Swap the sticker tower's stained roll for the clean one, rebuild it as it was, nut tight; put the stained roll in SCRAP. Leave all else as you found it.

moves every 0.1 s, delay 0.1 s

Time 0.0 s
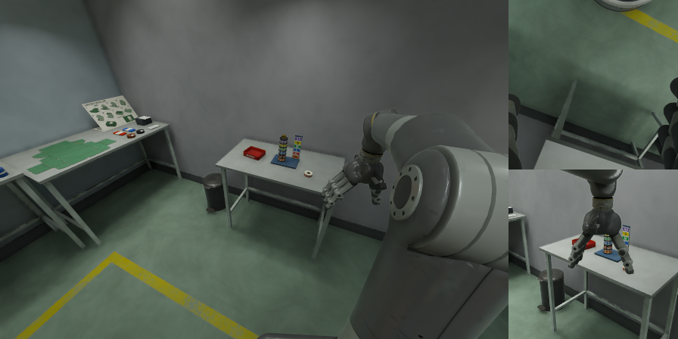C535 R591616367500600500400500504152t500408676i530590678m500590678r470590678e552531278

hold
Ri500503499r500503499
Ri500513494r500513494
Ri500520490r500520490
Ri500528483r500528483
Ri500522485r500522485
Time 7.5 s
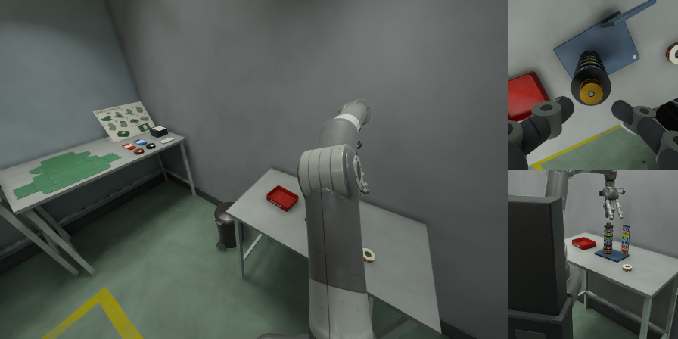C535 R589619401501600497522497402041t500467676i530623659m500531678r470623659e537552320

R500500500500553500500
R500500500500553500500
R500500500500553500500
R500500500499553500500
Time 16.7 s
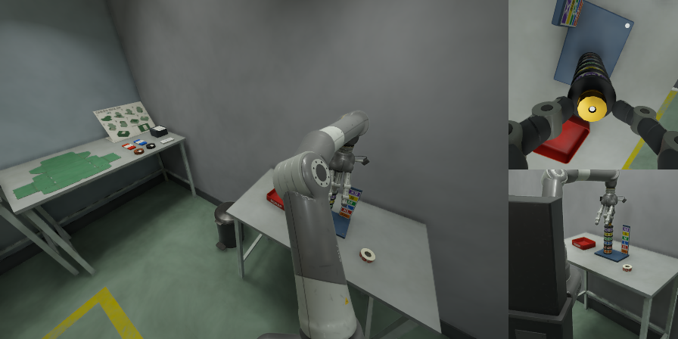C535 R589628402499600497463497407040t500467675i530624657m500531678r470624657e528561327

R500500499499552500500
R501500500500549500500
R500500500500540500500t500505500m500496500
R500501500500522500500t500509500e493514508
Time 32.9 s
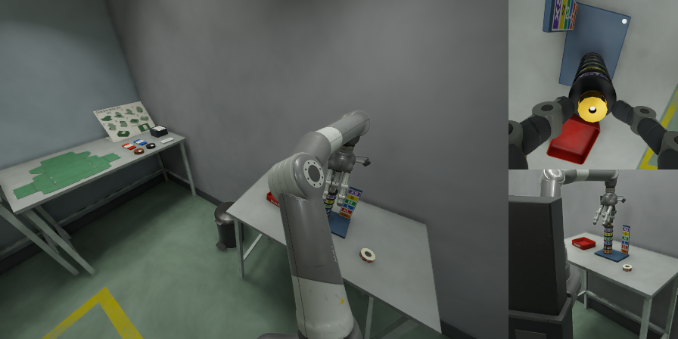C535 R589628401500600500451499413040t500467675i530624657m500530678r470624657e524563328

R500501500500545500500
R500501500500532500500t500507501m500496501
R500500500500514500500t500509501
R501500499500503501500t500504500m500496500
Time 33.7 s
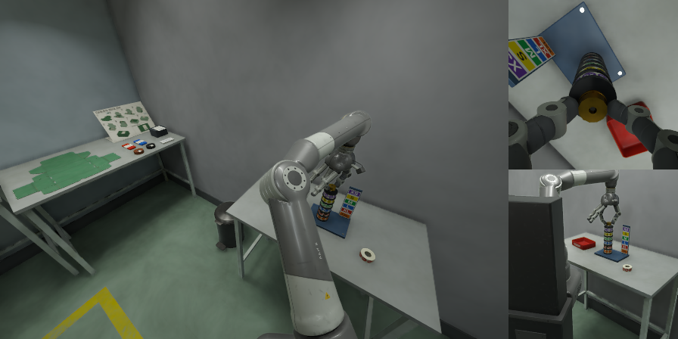C535 R589628401499600500406499465028t500472676i530624657m500524678r470624657e520571333

R500500500500491500500t500529488i500493506m500461480r500493506
R500499500500474499500t500527489i500492506m500463482r500492506
R500499499500459500500t500526489i500492506m500465483r500492506
R499499499500451500500t500524490i500492506m500466484r500492506
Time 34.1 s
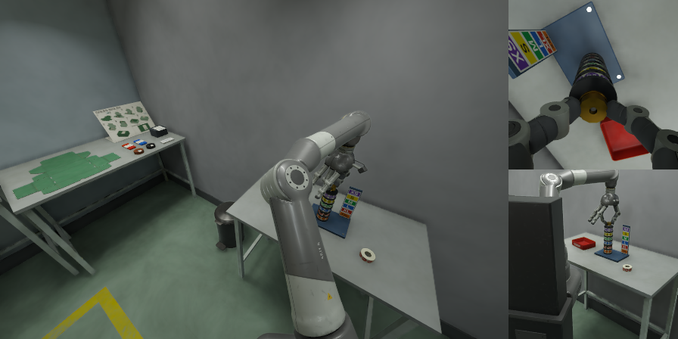C535 R589628401499600500419499441024t500475675i530616664m500523677r470616664e522566330

R499499499500448500500t500523491i500492505m500468486r500492505
R500499499500447500500t500522491i500492505m500469486r500492505
R500499499500446500500i500492505r500493504e512485489
R500498499500446500500i500492504m500470487r500493504
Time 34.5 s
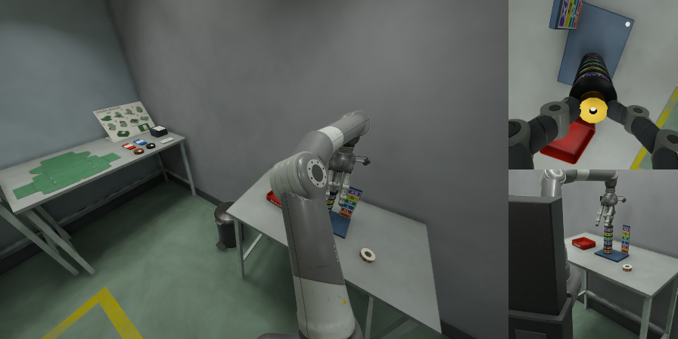C535 R589628401499600499477499403024t500475675i530607670m500523677r470607670e527560325

R500498499500447500500i500494503r500494503
R500498499500447500500
R500498499501447500500t500521492i500496502r500496502
R500498499501446500500i500496502r500496502
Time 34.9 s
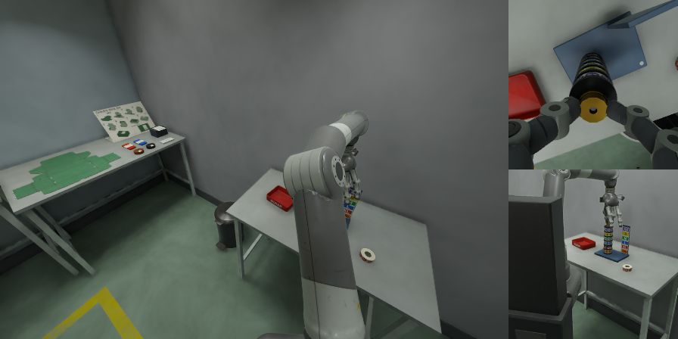C535 R589628401501600499565499424024t500475675i530599674m500523677r470600674e534553319

R500498499500446500500
R501498499500447500500i500497501m500471488r500497501
R501498499500447500500
R501498499500447500500t500520492
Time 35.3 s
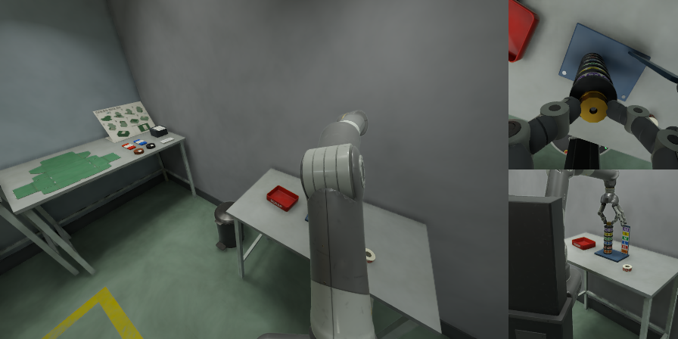C535 R589628401501600500600499498024t500475675i530595676m500523677r470595676e541549315

R501498500500447500500
R501498500500449500500m500472488
R500498500500449500500
R500498500500449501500
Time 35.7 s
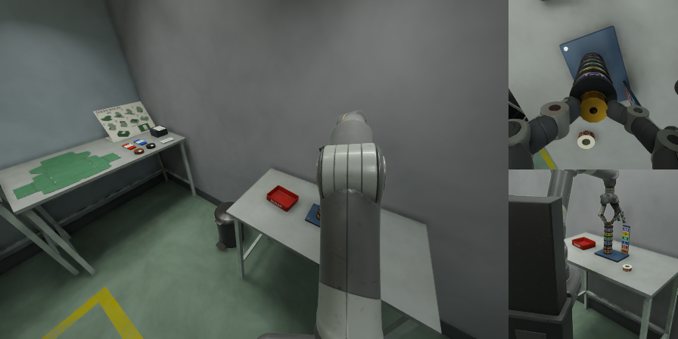C535 R589628402501600500577499564025t500475675i530594677m500523677r470595676e545547313

R500498500500449501500
R500498500500450500500e507499497
R500497500500449500500
R500497500500449500500
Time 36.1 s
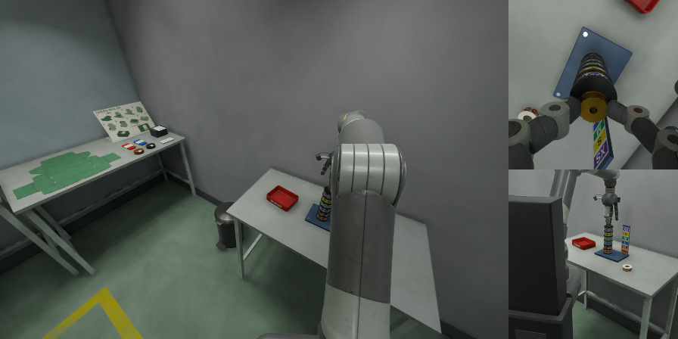C535 R589627401500600501508499600025t500475675i530594677m500523677r470595676e549546311

R500497500500449500500
R500497500500449500500
R500497500500450500500
R499497500500450500500
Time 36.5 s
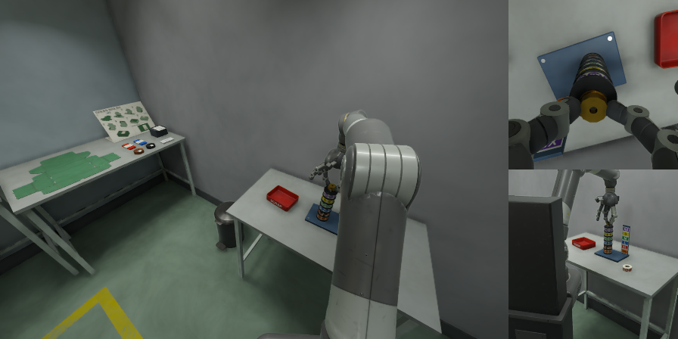C535 R589627401499600501427499569025t500475675i530594677m500523677r470595676e555545309

R499497500500449500500
R499497500500449500500
R500498499500449500500
R500501500500453500500
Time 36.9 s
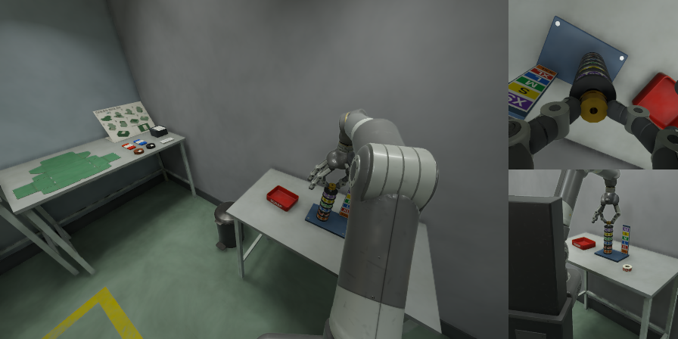C535 R589626402499600501400499496025t500475675i530594676m500523677r470595676e559545308

R500500500500458500500
R499500500499472500500
R499500500500489500500
hold
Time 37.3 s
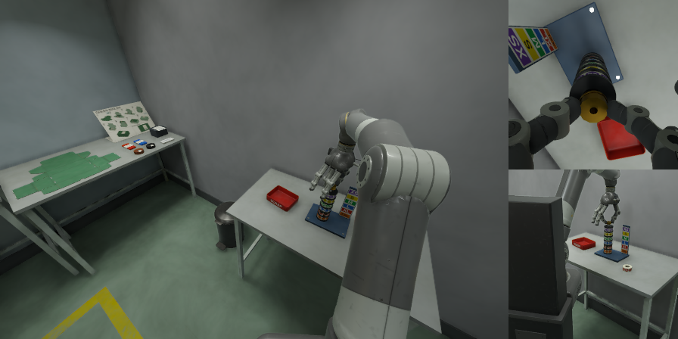C535 R589626401499600500415499448024t500475675i530594676m500523677r470595676e561546308

R500499499
hold
hold
R499492500500503500500
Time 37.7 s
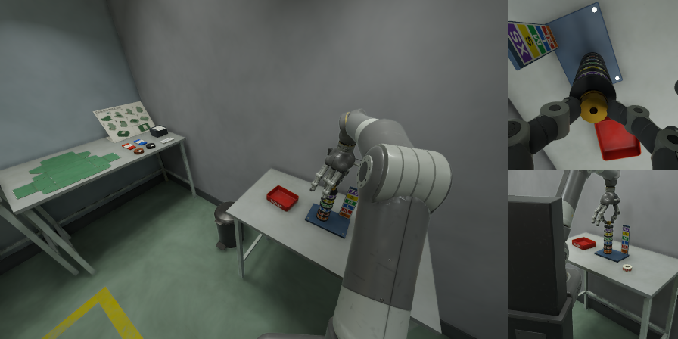C535 R589626401499600500416499446024t500475675i530594676m500523677r470595676e561545307

R499485499500506500500
R498483495500509500500
R498485491499510500500
R496495486499509500500
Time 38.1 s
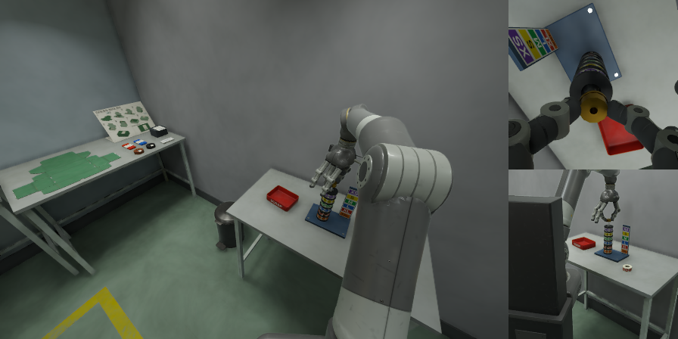C535 R588621400499600500411499455024t500475675i530594676m500523677r470595676e560544305

R493507481500509500500
R490517474500509500500
R488526468500509500500
R488533468500510500500
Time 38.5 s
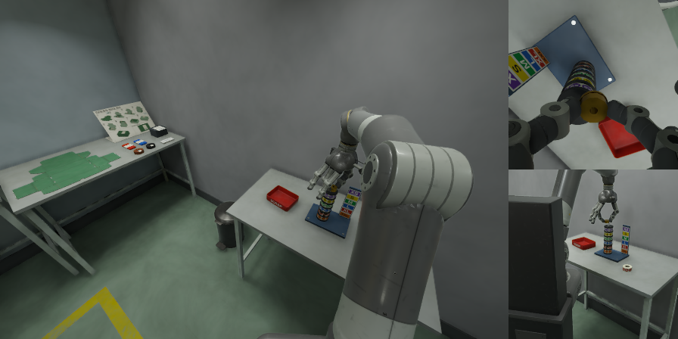C535 R586624392499600500406499467024t500475675i530594676m500523677r470595676e557540299

R489538471500511500500
R491542476499511500500
R493545481499511500500
R495547486500510500500
